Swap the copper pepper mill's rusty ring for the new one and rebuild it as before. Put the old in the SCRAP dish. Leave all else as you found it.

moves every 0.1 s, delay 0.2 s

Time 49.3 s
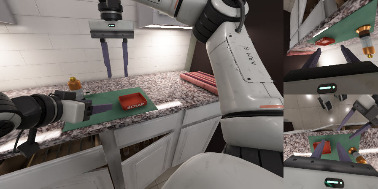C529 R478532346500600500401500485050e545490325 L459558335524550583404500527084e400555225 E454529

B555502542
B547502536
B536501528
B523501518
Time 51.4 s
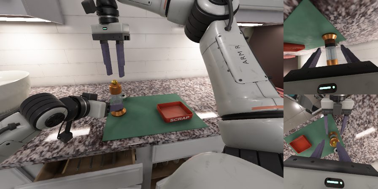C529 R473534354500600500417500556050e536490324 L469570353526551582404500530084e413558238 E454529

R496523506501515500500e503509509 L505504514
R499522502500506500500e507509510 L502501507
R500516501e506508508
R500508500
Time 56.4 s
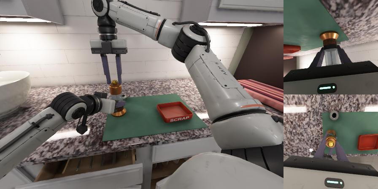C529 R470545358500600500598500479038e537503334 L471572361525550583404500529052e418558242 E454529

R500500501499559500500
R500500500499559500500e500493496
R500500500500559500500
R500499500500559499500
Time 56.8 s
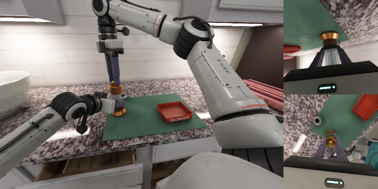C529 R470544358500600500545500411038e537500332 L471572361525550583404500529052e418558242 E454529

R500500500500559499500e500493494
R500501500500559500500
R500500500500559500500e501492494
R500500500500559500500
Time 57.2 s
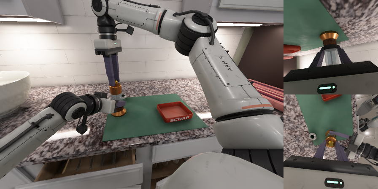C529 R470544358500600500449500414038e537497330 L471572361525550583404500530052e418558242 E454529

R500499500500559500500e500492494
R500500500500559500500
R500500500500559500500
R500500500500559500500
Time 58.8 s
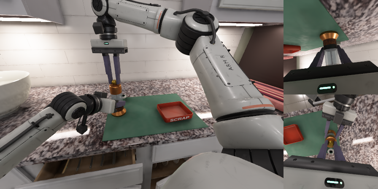C529 R470544358500600500400500494025e537498331 L471572361525550583404500530052e418558242 E454529

R500500500500441500500e500505504
R500500500500441500500
R500500500500441500500
R500500500500441500500e499505502
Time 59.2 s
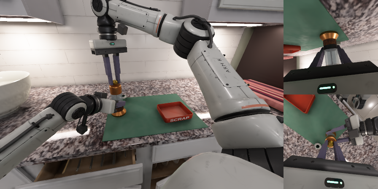C529 R470545358500600500442500419025e537501333 L471572361525550583404500530052e418558242 E454529

R500500500499441500500
R500500500499441500500
R500500500499441500500e500504502
R501500500500441500500
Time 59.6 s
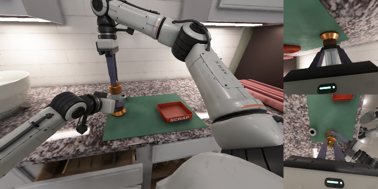C529 R470544358500600500526500404025e536504334 L471572361525550583404500529052e418558242 E454529

R500500500500441500500e500500500
R500500500499441500500e500498499
R500500500500441500500
R500500500500441500500e499503501
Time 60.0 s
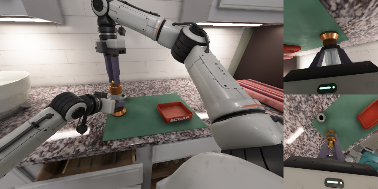C529 R470544358500600500591500460025e536504334 L471572361525550583404500529052e418558242 E454529

R500500500500441500500e499498498
R500500500500441500500
R500500500500444500513e499501501
R500500500500464500500
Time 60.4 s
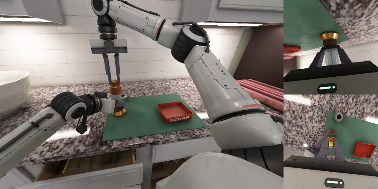C529 R470544358500600500589500546025e536505335 L471572361525550583404500529052e418558242 E454529

R500500500500485500500
hold
hold
hold
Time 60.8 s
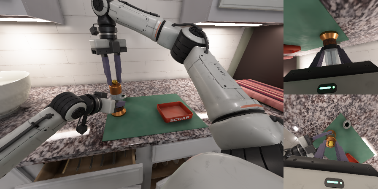C529 R470544358500600500569500573038e536505335 L471572361525550583404500529052e418558242 E454529

hold
R500500500500525500500
R500499500500549500500e501495498
R500499500500558500500
R500500500500559500500e501494497
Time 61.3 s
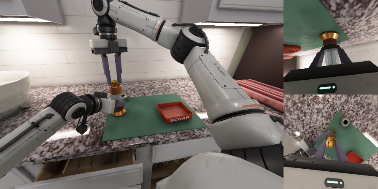C529 R470544358500600500590500543038e536504334 L471572361525550583404500529052e418558242 E454529

R500501500500559500500
R500500500500559500500e500493496
R500500500500559500500
R500499500500559500500e500493496
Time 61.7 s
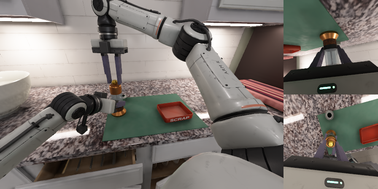C529 R470544358500600500591500457038e537502333 L471572361525550583404500529052e418558242 E454529

R500500500499559500500
R500500500500559500500e499493496
R500500500500559499500
R500500500500559500500e499492495
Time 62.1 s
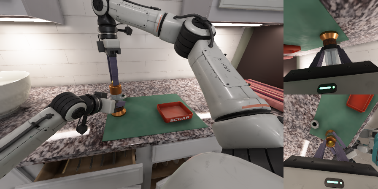C529 R470544358500600500524500403038e537499331 L471572361525550583404500529052e418558242 E454529

R500500501500559500500
R500500500500559500500e500492494
R500500500500559500500
R500500500500559500500e500492494
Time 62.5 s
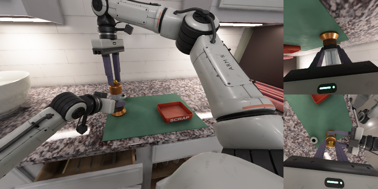C529 R470544358500600500439500420038e537496329 L471572361525550583404500529052e418558242 E454529

R500500500500559500500
R500500500500559500500e500499499
R500500500500559500500
R500500500500559500500
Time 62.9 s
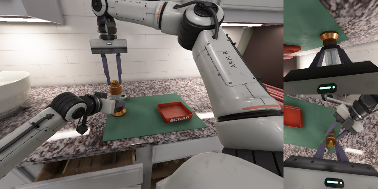C529 R470544358500600500400500497038e537494327 L471572361525550583404500529052e418558242 E454529

R499500500500559500500e501500499
R500500500500555501462e502504503
R501500500500536500500
R500500500500511500500
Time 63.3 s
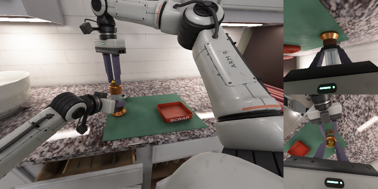C529 R470544358500600500433500574038e537494327 L471572361525550583404500530052e418558242 E454529

R499500500500479500500
R500500500500453500500
R500500500500443500500e501507506
R500500500500442500500
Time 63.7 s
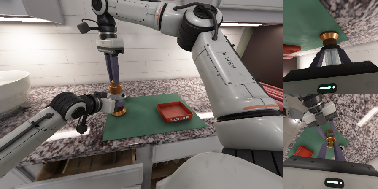C529 R470544358500600500418500557025e537496329 L471572361525550583404500529052e418558242 E454529

R500500500500441500500e500506505
R500500500500441500500
R500500500500441500500e499506504
R500500500500441500500
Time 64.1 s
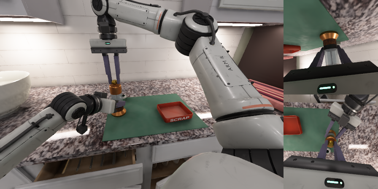C529 R470544358500600500404500473025e537499331 L471572361525550583404500529052e418558242 E454529

R500500500500441500500e499506504
R500500500500441500500
R500500500500441500500e499505503
R500500500500441500500
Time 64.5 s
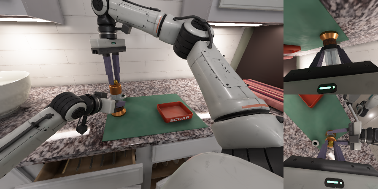C529 R470544358500600500461500408025e537502333 L471572361525550583404500529052e418558242 E454529

R500500500500441500500e499505503
R500500500500441500500
R500500500500441500500e499504502
R500500500500440500500e500500500
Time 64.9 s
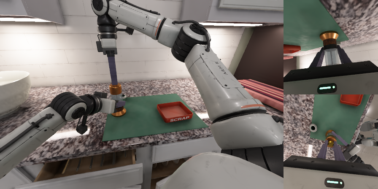C529 R470544358500600500547500412025e536504334 L471572361525550583404500529052e418558242 E454529

R500500500500440500500e500498499
R500500500500441500500
R500500500500441500500e500502501
R500500500500441500500e501497498
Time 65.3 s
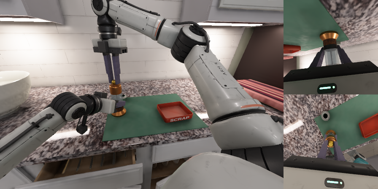C529 R470544358500600500598500481025e536504335 L471572361525550583404500530052e418558242 E454529

R500500500500441500500
R500500500500445500514e500502501
R500500500500464500500
R500500500500485500500
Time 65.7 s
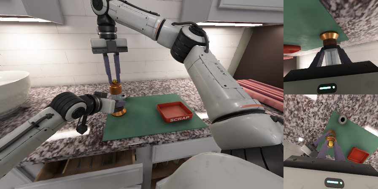C529 R470544358500600500578500563025e536504334 L471572361525550583404500529052e418558242 E454529

hold
hold
hold
hold
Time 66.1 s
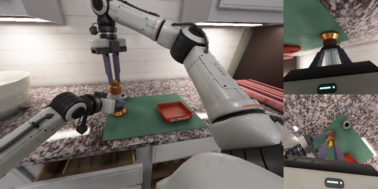C529 R470544358500600500569500572025e536505335 L471572361525550583404500530052e418558242 E454529

hold
hold
R500500500500525500500
R500500500500549500500e501495498
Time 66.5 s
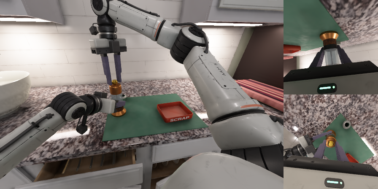C529 R470544358500600500569500572039e536505335 L471572361525550583404500529052e418558242 E454529

R500500500500558500500
R500500500500559500500e502494496
R500500500500559500500
R500500500500559500500e501494496
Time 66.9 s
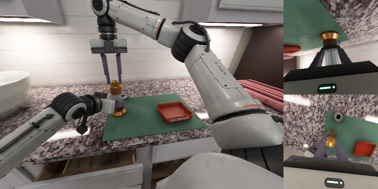C529 R470544358500600500600500500039e536503334 L471572361525550583404500529052e418558242 E454529

R500500500500559500500
R500500500500559500500e501493496
R500500500500559500500
R500500500500559500500
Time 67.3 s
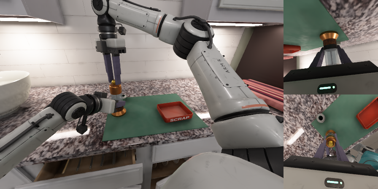C529 R470544358500600500563500423039e537500332 L471572361525550583404500529052e418558242 E454529

R500501500500559500500e500493495
R500500500500559500500
R500499500500559500500e500492494
R500500500499559500500
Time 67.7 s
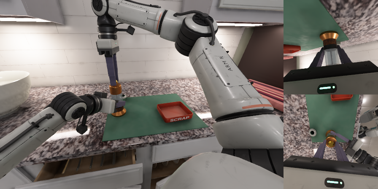C529 R470544358500600501480501402039e537497330 L471572361525550583404500530052e418558242 E454529

R500500500500559500500e499492494
R500501500500559500500
R500500500500559500500
R500500500500559500500
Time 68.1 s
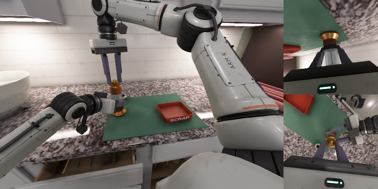C529 R470544358500600500411500454039e537494328 L471572361525550583404500530052e418558242 E454529

R499500500500559500500e500499499
R500500500500559500500
R500500500500559500500e501502502
R500500500500555500462
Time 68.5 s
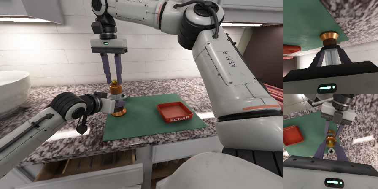C529 R470544358500600500409500540039e536493327 L471572361525550583404500529052e418558242 E454529

R500501500500536500500
R500500500500511500500
R500500500500479500500
R500500500500453501500
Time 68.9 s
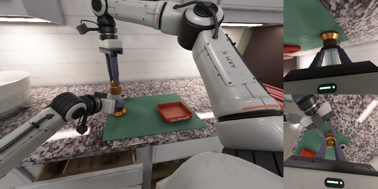C529 R470544358500600500442500581026e536494327 L471572361525550583404500529052e418558242 E454529

R500500500500442500500
R500500500500441500500e499507505
R500500500500441500500
R500500500500441500500e500506504
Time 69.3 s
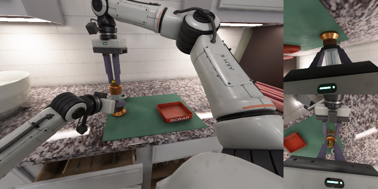C529 R470544358500600500400500505025e537497330 L471572361525550583404500530052e418558242 E454529

R500500500500441500500
R500500500500441500500
R500500500500441500500e499505503
R500500500500441500500
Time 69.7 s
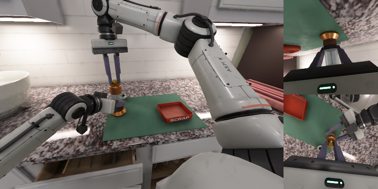C529 R470544358500600500433500426025e537500332 L471572361525550583404500529052e418558242 E454529

R500500500500441500500
R500500500500441500500e499505503
R500500500500441500500
R500500500500441500500e499504502
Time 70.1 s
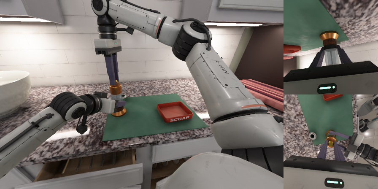C529 R470544358500600500504500400025e536503334 L471572361525550583404500529052e418558242 E454529

R500499500500441500500
R500499500500441500500e499502502
R500499500500441500500e501497499
R500499500500441500500
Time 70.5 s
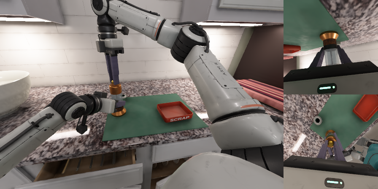C529 R470544358500600500580500441025e536504334 L471572361525550583404500529052e418558242 E454529

R500499500500441500500e499503501
R500499500500441500500e501498498
R500499500500441500500e501497498
R500499500500444500500
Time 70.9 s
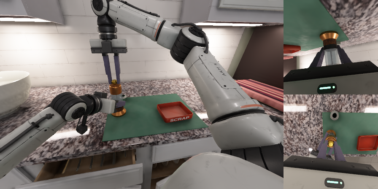C529 R470544358500600500597500525025e536504334 L471572361525550583404500529052e418558242 E454529

R500497500500464500500
R500495500500485500500
hold
hold
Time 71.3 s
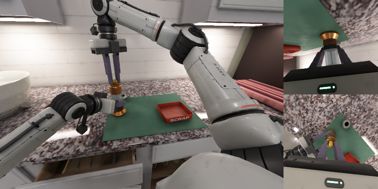C529 R470544358500600500569500572025e536505335 L471572361525550583404500529052e418558242 E454529

hold
R500497499500500500513
R500500499500504500500
R500500499500525500500e502496498
R500500500500547500500
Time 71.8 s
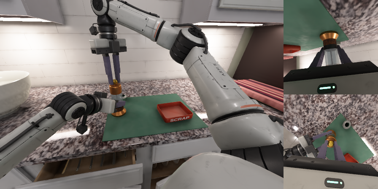C529 R470544358500600500570500571025e536505335 L471572361525550583404500530052e418558242 E454529

R500501500500557500500e502494496
R500502500500559500500
R501500500500559500500
R500500500500559500500e500494497
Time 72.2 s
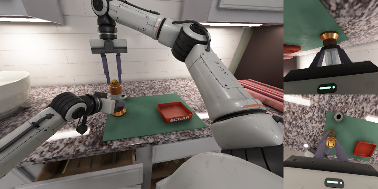C529 R470544358500600500600500500038e536503334 L471572361525550583404500529052e418558242 E454529

R500501500499559500500
R500500500500559500500e500492495
R500500500500559499500
R500500500500559500500e500493496
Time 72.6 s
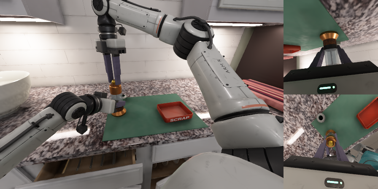C529 R470544358500600500563500422038e537500332 L471572361525550583404500529052e418558242 E454529

R500501500500559500500
R501500500500559500500e500492495
R500500500500559500500
R500500500500559500500e499492494
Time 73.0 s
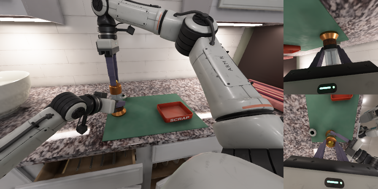C529 R470544358500600500480500402038e537497330 L471572361525550583404500529052e418558242 E454529

R500500500499559500500
R500499500500559500500e499492494
R500500500500559500500
R500500500500559500500
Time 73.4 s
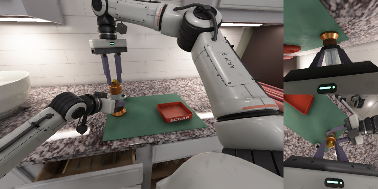C529 R470544358500600500411500454038e537494328 L471572361525550583404500529052e418558242 E454529

R500500500500559500500e500503502
R500500500500559500500
R500501500500559500500e501502502
R500500500500555500462
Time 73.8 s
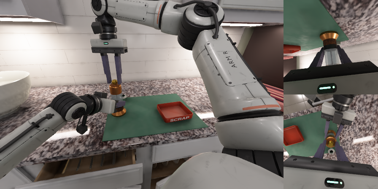C529 R470544358500600500409500540038e537494327 L471572361525550583404500529052e418558242 E454529

R500500500500536500500
R500500500500511500500
R500500500500479500500
R500500500500453500500
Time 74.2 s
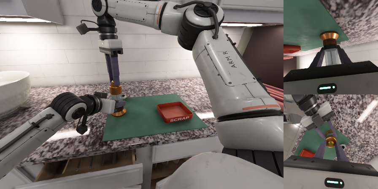C529 R470544358500600500441500581038e537494327 L471572361525550583404500529052e418558242 E454529

R500500500500442500500e500508505
R500500501500441500500
R500500501500441500500e500506505
R500500500500441500500
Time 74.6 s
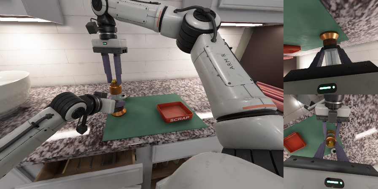C529 R470544358500600500401500516030e537497330 L471572361525550583404500529052e418558242 E454529

R500500500500441500500
R500500500500441500500e499506503
R500500500500440500500
R500500500500440500500
